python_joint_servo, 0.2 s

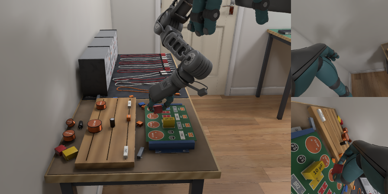R joints 24 35 -79 115 -9 -107 74, 339 -164 82, -10 -44 -89, 98 -19 -2, 15, tips 15 26 124, 16 67 126, 7 45 63, -10 43 55. L joints 49 60 -30 135 58 -100 53, 449 242 459, 0 0 -100, -100 0 0, 96, tips 15 12 123, 21 -106 124, 4 -106 125, -12 -107 122. Torso joints 482. Base. Camera 702 497 514, -38 -81 -45, -90 43 -1
right.servo_j([0.421, 0.603, -1.381, 2.007, -0.154, -1.867, 1.299])
right.gripper.move(0.015)
right.move_thumb(0.015, 0.026, 0.124)
right.move_index(0.016, 0.067, 0.126)
right.move_middle(0.007, 0.045, 0.063)
right.move_ring(-0.010, 0.043, 0.055)
left.servo_j([0.854, 1.046, -0.516, 2.362, 1.020, -1.753, 0.931])
left.gripper.move(0.096)
left.move_thumb(0.015, 0.012, 0.123)
left.move_index(0.021, -0.106, 0.124)
left.move_middle(0.004, -0.106, 0.125)
left.move_ring(-0.012, -0.107, 0.122)
torso.move(0.482)
base.move(0.000, 0.000, 0.000)

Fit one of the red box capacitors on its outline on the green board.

right.servo_j([0.318, 0.504, -1.302, 1.944, -0.285, -1.995, 1.210])
right.gripper.move(0.000)
right.move_thumb(0.016, 0.040, 0.121)
right.move_index(0.017, 0.053, 0.122)
left.servo_j([0.849, 1.049, -0.515, 2.364, 1.021, -1.750, 0.932])
